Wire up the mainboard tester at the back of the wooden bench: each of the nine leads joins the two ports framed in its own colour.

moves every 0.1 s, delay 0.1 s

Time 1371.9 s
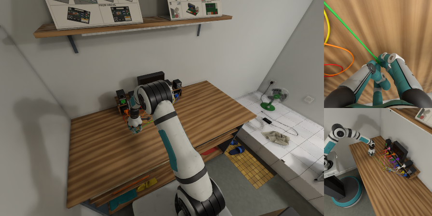C543 R449692397492599493430490430021t500528599i514496647m510510648r490510647l486495647e494563335

R487498491
R486499490
R487499491500501500500
R489499492
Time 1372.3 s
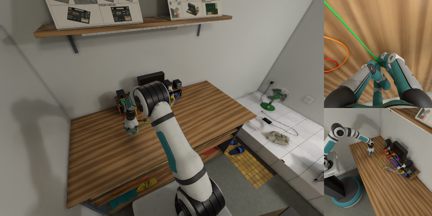C543 R444692394493599493429490430021t500528599i514496647m510510648r490510647l486495647e491563333

R491499493
R495499495
hold
hold
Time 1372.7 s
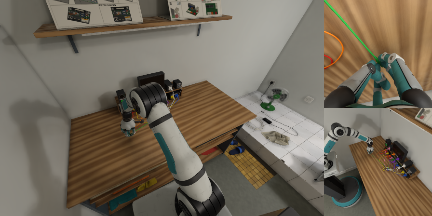C543 R439692391493600493428490431021t500528599i514496647m510510648r490510647l486495647e489564332

hold
hold
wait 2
R504499500500507501500
R508499501500514501500
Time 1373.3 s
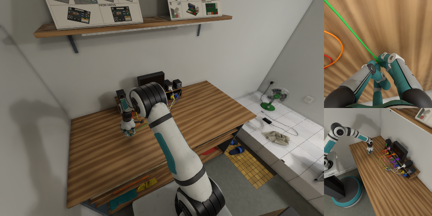C543 R439692391493599493428490431021t500528599i514496647m510510648r490510647l486495647e489564332

R511498501500518500500
R511498502500520500500
R512499503500523500500
R513499504500525499500
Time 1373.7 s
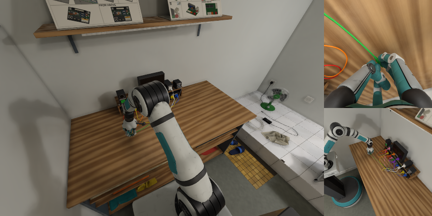C543 R442692391491599495414490451021t500528599i514496647m510510648r490510647l486495647e491562332

R514499504500526499500
R514499505501527499500
R513499506501528499500
R512500506500529500500
